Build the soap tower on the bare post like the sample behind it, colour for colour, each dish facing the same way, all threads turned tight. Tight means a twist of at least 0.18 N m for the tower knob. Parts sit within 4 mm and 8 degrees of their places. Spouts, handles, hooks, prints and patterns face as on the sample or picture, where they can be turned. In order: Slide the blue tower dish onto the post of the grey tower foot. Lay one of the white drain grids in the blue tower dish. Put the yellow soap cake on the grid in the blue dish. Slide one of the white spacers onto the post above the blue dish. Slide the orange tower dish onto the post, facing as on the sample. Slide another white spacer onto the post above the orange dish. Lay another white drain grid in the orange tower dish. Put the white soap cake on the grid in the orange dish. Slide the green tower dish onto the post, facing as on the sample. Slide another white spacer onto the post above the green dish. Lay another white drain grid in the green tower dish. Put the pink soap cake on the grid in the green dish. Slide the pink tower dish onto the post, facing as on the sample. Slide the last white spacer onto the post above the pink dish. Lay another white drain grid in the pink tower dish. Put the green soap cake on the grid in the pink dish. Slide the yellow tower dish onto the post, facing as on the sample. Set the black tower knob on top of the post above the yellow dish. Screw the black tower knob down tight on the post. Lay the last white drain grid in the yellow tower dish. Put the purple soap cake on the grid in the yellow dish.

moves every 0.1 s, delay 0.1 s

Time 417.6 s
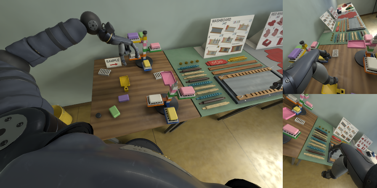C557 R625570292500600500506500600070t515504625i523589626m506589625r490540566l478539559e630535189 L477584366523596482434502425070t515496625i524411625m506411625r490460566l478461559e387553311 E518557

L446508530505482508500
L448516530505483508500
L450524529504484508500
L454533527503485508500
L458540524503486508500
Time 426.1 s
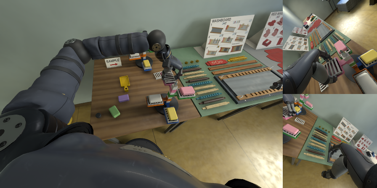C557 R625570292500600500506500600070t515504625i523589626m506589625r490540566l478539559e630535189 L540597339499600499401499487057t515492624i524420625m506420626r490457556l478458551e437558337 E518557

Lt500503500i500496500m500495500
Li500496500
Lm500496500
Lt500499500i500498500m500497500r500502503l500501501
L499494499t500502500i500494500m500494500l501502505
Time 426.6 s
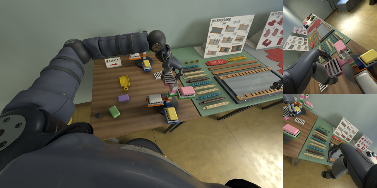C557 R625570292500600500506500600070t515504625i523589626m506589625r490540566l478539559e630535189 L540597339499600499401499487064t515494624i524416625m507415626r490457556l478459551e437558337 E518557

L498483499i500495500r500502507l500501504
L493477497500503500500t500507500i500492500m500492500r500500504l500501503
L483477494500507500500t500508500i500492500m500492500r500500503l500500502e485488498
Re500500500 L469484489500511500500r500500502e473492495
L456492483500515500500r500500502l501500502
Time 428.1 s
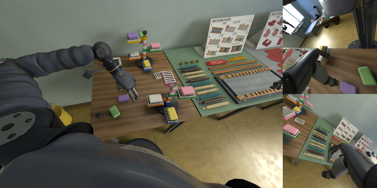C557 R625569292500600500506500600070t515504625i523589626m506589625r490540566l478539559e630535189 L475611314500600501424500565085t515503624i524404625m507404626r490460566l478461560e386561308 E518557

L458542484500515501500
L462538486500514501500
L470530488499512500500
L479521492499508500500
L488512496500504500500
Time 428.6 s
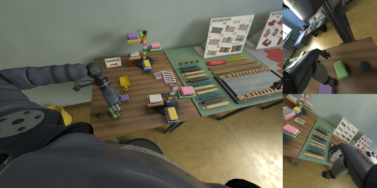C557 R625569292500600500506500600070t515504625i523589626m506589625r490540566l478539559e630535189 L458628308500600500439500579085t515503624i524404625m507404626r490460566l478461560e378560297 E518557

hold
hold
hold
hold
L500508500
L500516500
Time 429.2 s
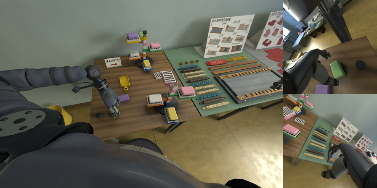C557 R625569292500600500506500600070t515504625i523589626m506589625r490540566l478539559e630535189 L458628308500600500439500579085t515503624i524404625m507404626r490460566l478461560e378561297 E518557

L500520500
L500519500
L500517500
L500514499
L500508500
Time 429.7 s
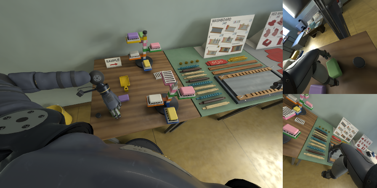C557 R625569292500600500506500600070t515504625i523589626m506589625r490540566l478539559e630535189 L458638308500600500439500579085t515503624i524404625m507404626r490460566l478461560e379564298 E518557

L500502500
hold
Lt500496500i500504500m500503500
Lt500488500i500511500m500511500
Lt500491500i500507500m500507500
Lt500494500i500502500m500503499l501500499
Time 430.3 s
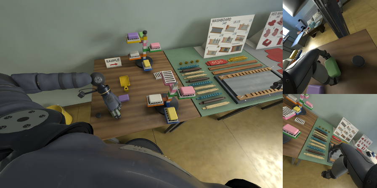C557 R625569292500600500506500600070t515504625i523589626m506589625r490540566l478539559e630535189 L458640308500600500439500579070t515496624i524411625m507410626r490460566l479461559e379564298 E518557

Lt501487500i499505500m500504499r500500497l501500498
Lt501478499i499511500m499509499l501500497
Lt501479499i499512500m499510499r500500497
Lt501477498i499515500m500513499r500500497l500500498
Lr500500497l500500498
Lr500500497l500500498
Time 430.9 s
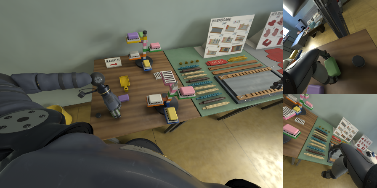C557 R625569292500600500506500600070t515504625i523589626m506589625r490540566l478539559e630535189 L458640308500600500439500579067t515494625i523412626m507412625r490460561l479460555e379564298 E518557

Li499513499r500500497l500499498
L500498500
L500489500r500499498l500499498
L501477501
L505466506500501500500
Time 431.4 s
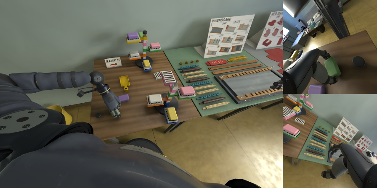C557 R625569292500600500506500600070t515504625i523589626m506589625r490540566l478539559e630535189 L458635308500600500439500579067t515494625i523412625m507412625r490460558l478459553e379563298 E518557

L510459512500502500500r500499499l500499498
L518456522500505500500e515498522
L525456531500506501500e526502534
L530457536500507501500r499499499e532502539
L530458536500507500500e537500539
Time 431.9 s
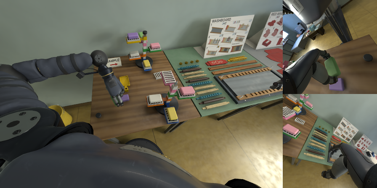C557 R625570292500600500506500600070t515504625i523589626m506589625r490540566l478539559e630535189 L468612320500600500446500584067t515494625i523412625m507412625r490458557l478458551e388562310 E518557

L531458535500507500500e538495537
L532458534500507500500
L537460532500508500500
L542464529500509500500
L548470524501509500500
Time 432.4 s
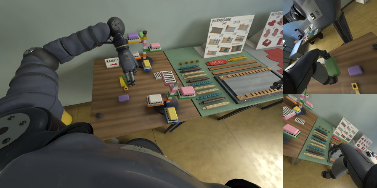C557 R625570292500600500506500600070t515504625i523589626m506589625r490540566l478539559e630535189 L490589339500600499461501592067t515494625i523412625m507412625r490458556l478458551e412558329 E518557

L553475519501509500500
L558482512501510500500e566486519
L561488507500510500500e568485513
L562494502501510500500e567488506
L562498498501510500500e568491500
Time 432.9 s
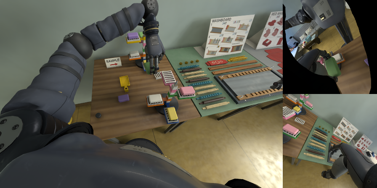C557 R625570292500600500506500600070t515504625i523589626m506589625r490540566l478539559e630535189 L521582344500600500478500598067t515494625i523413625m507412625r490458556l478458551e448552338 E518557

L556505496501509500500e561489494
L547511497501507499500e550489492
L530516499501504499500
L513518499
L502513500
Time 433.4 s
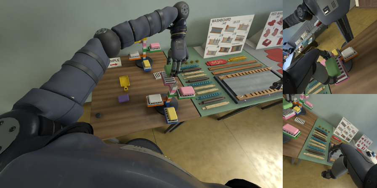C557 R625570292500600500506500600070t515504625i523589626m506589625r490540566l478539559e630535189 L539588343499600500487500599067t515494625i523413625m507412625r490458556l478458551e470549335 E518557

L499504501500500499500
hold
hold
L501502499499500502500
L501504500497500503500
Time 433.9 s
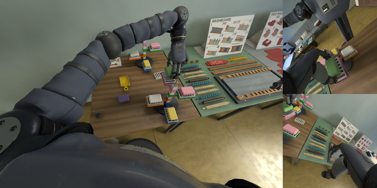C557 R625570292500600500506500600070t515504625i523589626m506589625r490540566l478539559e630535189 L539589343499600500487500599067t515494625i523413625m507412625r490458556l478458551e471550335 E518557

L501507500497500503500
L500508500498500502500
L500509499
L500508499
hold
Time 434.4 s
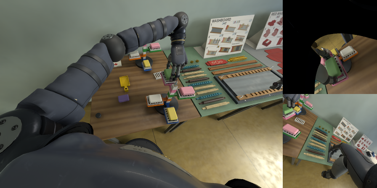C557 R625570292500600500506500600070t515504625i523589626m506589625r490540566l478539559e630535189 L539593343496600496487503599067t515494625i523413625m507412625r490458556l478458551e474553334 E518557

Lt500476498i500512500r500499499
hold
hold
Lt500488499i500506500m499506499
Lt501500500i499500500m500501500r500501500
Lt501501500i500498500m500499500
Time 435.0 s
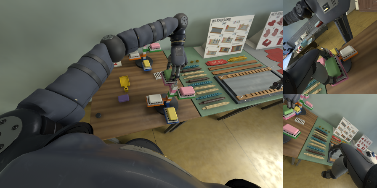C557 R625570292500600500506500600070t515504625i523589626m506589625r490540566l478539559e630535189 L539594343496600496487503599068t514495624i524412625m507412625r490457556l478458551e474553334 E518557

Lt501502500i500497500m500497500
Lt500502500i500497500m500497500
hold
Li500498500m500498500r500500501l500500501
Lr500502503l500502504
L500494500t500505500i500495500m500495500r500501506l501503504
L499483500i500496500r500501504l500501504
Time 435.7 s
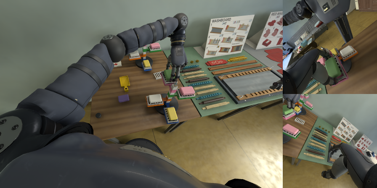C557 R625570292500600500506500600070t515504625i523589626m506589625r490540566l478539559e630535189 L539593343496600496487503599076t514498624i524408625m507407625r490459558l478460553e474552334 E518557

L495473496500497501500t501491500i500510500m500509500r500500507l501501506
L488468489500492502500e478485506
L478469482499486504500t500489500i500511500m500512500e463486509
L467472475498481505500t500490500i500511500m500512500
L459481474497476506500t500490500i500511500m500511500
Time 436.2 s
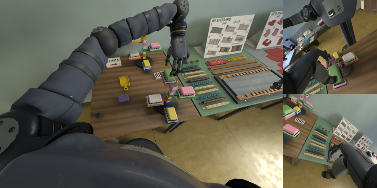C557 R625570292500600500506500600070t515504625i523589626m506589625r490540566l478539559e630535189 L532579337492600495473502596058t515490625i524417626m507417626r490460566l479461560e459546337 E518557

L455492479497472508500t500491500i500505500m500505500
L456506490495471508500t500498500i500503500m500504500e435505496
Re500500500 L458521503494471507500t500498500e440510492
L461533514494471507500t500496499i500504499m499504499r500500499l500500499e445516488
L463541521494472506500t500498500i500501500m499500500r500500501l500499500e452520486
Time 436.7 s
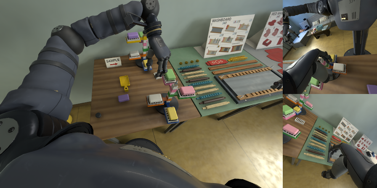C557 R625569292500600500506500600070t515504625i523589626m506589625r490540566l478539559e630534189 L510581331485597482429502570040t515481625i524426626m507427626r490460566l479461560e426550335 E518557

L463546524493473505500m500499500r500500501l500499500e457521484
L464546526493473504500l500500501e460517482
L464546526493473504500
L463546526493473503500r500500499
L463546525493473502500
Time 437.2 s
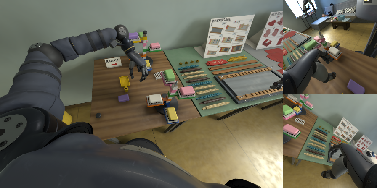C557 R625570292500600500506500600070t515504625i523589626m506589625r490540566l478539559e630535189 L489607345492592461402501521038t515480625i524427626m506426625r490460567l478461560e406560326 E518557

L464546525493473501500
L467542522493476501500
L472535518494480500500e487508488
L479526514496485500500
L486517509498489500500
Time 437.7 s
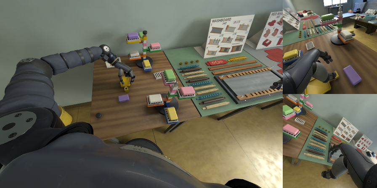C557 R625570292500600500506500600070t515504625i523589626m506589625r490540566l478539559e630535189 L474627355509587451402500483038t515480625i524427626m506426625r490460566l478461560e397566318 E518557

L493509505499494500500
L497503502
hold
hold
L502506496
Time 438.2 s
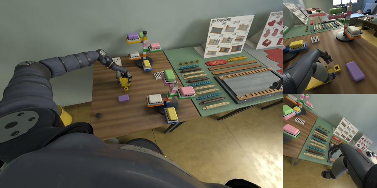C557 R625570292500600500506500600070t515504625i523589626m506589625r490540566l478539559e630535189 L471630357512586450403500475038t515480625i524427626m506426625r490460566l478461560e396567317 E518557

L503513492
L503517490
L502517490
L502515491
L502511493
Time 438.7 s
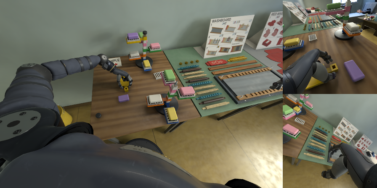C557 R625570292500600500506500600070t515504625i523589626m506589625r490540566l478539559e630535189 L472638352512586450403499475038t515480625i524427626m506426625r490460566l478461560e396570316 E518557

L501506496
hold
L500500500
Lt500495500i500505500m500504500
Lt500487500i500513500m500512500
Li500513500m500512500
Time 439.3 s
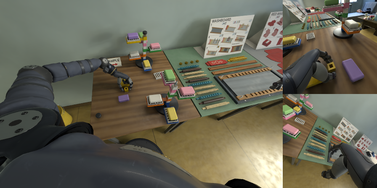C557 R625570292500600500506500600070t515504625i523589626m506589625r490540566l478539559e630535189 L473640351512586450403500475033t515477625i524430626m506429625r490460566l478461560e396571315 E518557

Lt500496499i500503499m500502499l501500499
Lt501486495i499505497m499503497r500500498l501500498
Lt503475491i498510496m499508496r500500497l501500497
Lt503472489i498514495m499512495r500500497
Li498515495m500513495r500500497l501500497
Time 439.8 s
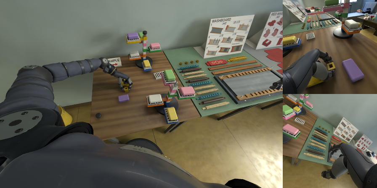C557 R625570292500600500506500600070t515504625i523589626m506589625r490540566l478539559e630535189 L473640351512586450403500475021t515470624i524434625m506434625r490460563l479461557e396571315 E518557

Li498516495m500514495r500500497
Lt503474490r500500497l500500498
Lr500500497l500500498
L500498500
L500489500t503473489r500499497l500499498
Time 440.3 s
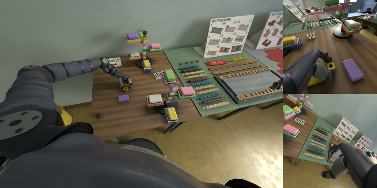C557 R625570292500600500506500600070t515504625i523589626m506589625r490540566l478539559e630535189 L473640351512586450403500475020t515470624i524435625m507435625r490460559l479461554e396571315 E518557

L501478500
L506468500500497500500e493484499
L512462499500493500500r499499499l500499499
L522460499500488500500
L531460499500484500500
